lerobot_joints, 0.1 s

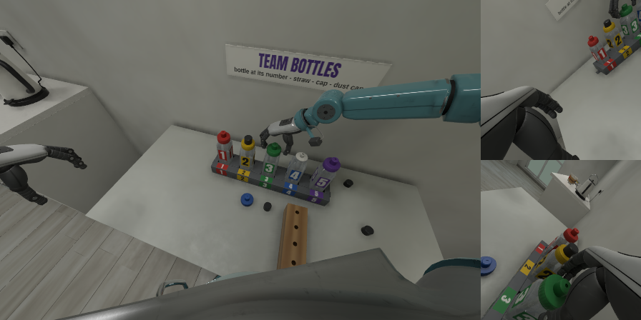R joints 108 54 -123 105 97 -29 -8, 491 -206 194, 0 0 -100, 60 80 0, 64, tips 15 7 124, 21 86 125, 5 86 126. L joints 113 96 -104 125 88 -57 5, 397 373 293, 0 0 -100, -90 43 0, 85, tips 15 3 124, 21 -97 125, 4 -97 125. Torso joints 354. Base. Camera 127 -13 624, 61 -11 -78, -18 -98 0
{"right_j1.pos": 107.5, "right_j2.pos": 53.8, "right_j3.pos": -122.8, "right_j4.pos": 104.6, "right_j5.pos": 96.7, "right_j6.pos": -29.3, "right_j7.pos": -8.0, "right_grip.pos": 66, "right_thumb_x.pos": 15.3, "right_thumb_y.pos": 7.2, "right_thumb_z.pos": 124.4, "right_index_x.pos": 20.8, "right_index_y.pos": 85.8, "right_index_z.pos": 125.4, "right_middle_x.pos": 4.6, "right_middle_y.pos": 85.9, "right_middle_z.pos": 125.6, "left_j1.pos": 113.0, "left_j2.pos": 95.6, "left_j3.pos": -103.7, "left_j4.pos": 124.8, "left_j5.pos": 88.1, "left_j6.pos": -57.2, "left_j7.pos": 4.7, "left_grip.pos": 88, "left_thumb_x.pos": 15.2, "left_thumb_y.pos": 3.1, "left_thumb_z.pos": 124.4, "left_index_x.pos": 21.0, "left_index_y.pos": -96.7, "left_index_z.pos": 125.5, "left_middle_x.pos": 4.2, "left_middle_y.pos": -96.5, "left_middle_z.pos": 125.2, "t1.pos": 354.2, "forward.pos": 0.0, "left.pos": 0.0, "turn_left.pos": 0.0}

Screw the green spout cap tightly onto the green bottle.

{"right_j1.pos": 100.6, "right_j2.pos": 53.0, "right_j3.pos": -113.4, "right_j4.pos": 96.9, "right_j5.pos": 115.0, "right_j6.pos": -39.0, "right_j7.pos": -39.6, "right_grip.pos": 66, "right_thumb_x.pos": 15.4, "right_thumb_y.pos": 7.3, "right_thumb_z.pos": 124.4, "right_index_x.pos": 20.7, "right_index_y.pos": 86.0, "right_index_z.pos": 125.4, "right_middle_x.pos": 4.6, "right_middle_y.pos": 86.1, "right_middle_z.pos": 125.6, "left_j1.pos": 113.0, "left_j2.pos": 95.6, "left_j3.pos": -103.7, "left_j4.pos": 124.7, "left_j5.pos": 88.2, "left_j6.pos": -57.1, "left_j7.pos": 4.6, "left_grip.pos": 88, "left_thumb_x.pos": 15.5, "left_thumb_y.pos": 2.8, "left_thumb_z.pos": 124.8, "left_index_x.pos": 21.0, "left_index_y.pos": -96.8, "left_index_z.pos": 125.5, "left_middle_x.pos": 4.2, "left_middle_y.pos": -97.1, "left_middle_z.pos": 125.2, "t1.pos": 354.2, "forward.pos": -0.1, "left.pos": 0.1, "turn_left.pos": 0.0}
